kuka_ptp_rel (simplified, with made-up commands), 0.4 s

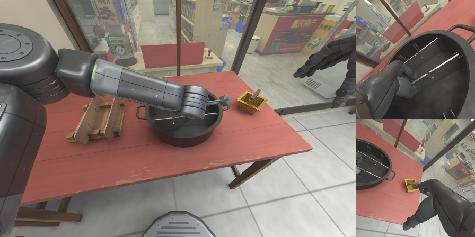R joints 138 72 -82 114 -87 98 -138, 432 -329 280, 0 0 -100, 100 0 0, 96, tips 15 -12 123, 21 106 124, 4 106 125, -13 107 122, -28 104 102. L joints 124 9 -110 104 68 -79 109, 521 -29 60, 7 1 -100, -98 -17 -7, 1, tips 14 -38 124, 24 -54 127, 7 -54 126, -10 -43 56, -22 -41 51. Torso joints 159. Base. Camera 180 -1 435, 67 1 -74, 1 -100 0

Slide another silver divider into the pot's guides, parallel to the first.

R: PTP_REL {A1 -0.06, A2 0.14, A3 -0.03, A4 0.27, A5 0.00, A6 -0.05, A7 0.12}
L: PTP_REL {A1 4.28, A2 2.25, A3 3.15, A4 -0.26, A5 4.78, A6 -0.67, A7 -5.72}
L: GRIP(15.2)
L: SET_thumb({thumb_x 0.9, thumb_y 9.6, thumb_z 0.6})
L: SET_index({index_x 0.8, index_y -12.2, index_z -0.1})
L: SET_middle({middle_x 0.1, middle_y -9.0, middle_z 0.1})
L: SET_ring({ring_x 0.1, ring_y 1.1, ring_z 4.4})
L: SET_little({little_x -0.8, little_y 0.5, little_z 1.1})
SET_torso({t1 1.0})
